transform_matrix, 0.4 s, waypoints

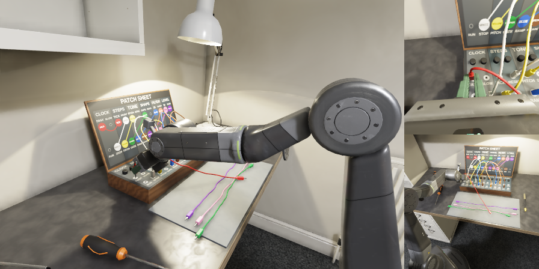R 683 255 839, 65 34 -68, 47 -88 1, 10. Camera 66 427 1183, 78 -52 -33, -54 -84 5
matrix: 0.593 0.473 0.651 0.683 0.325 -0.881 0.343 0.255 0.736 0.008 -0.677 0.839; gripper: 0.010

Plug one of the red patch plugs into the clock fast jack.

matrix: 0.595 0.469 0.652 0.688 0.320 -0.883 0.344 0.257 0.737 0.004 -0.676 0.838; gripper: 0.000
